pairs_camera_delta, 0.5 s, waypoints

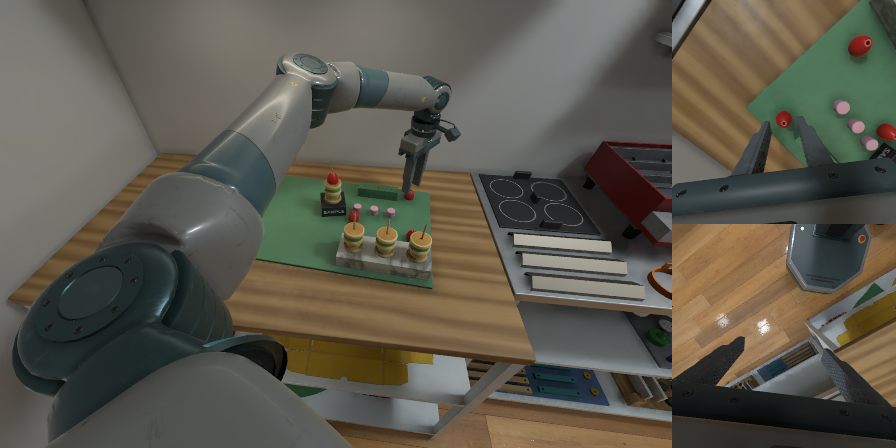R 464 230 249, 0 72 70, -68 -51 53, 128. L 224 -116 863, 0 72 70, -70 49 -51, 43. Base. Head 47 44. Camera 578, 0 -72 -70

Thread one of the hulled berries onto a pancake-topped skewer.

R: position x=+0 y=+0 z=+0 | L: position x=+1 y=+26 z=+26 | base forward=+0 left=+0 turn_left=+0.0 | head pan=-0.1 tilt=+0.0
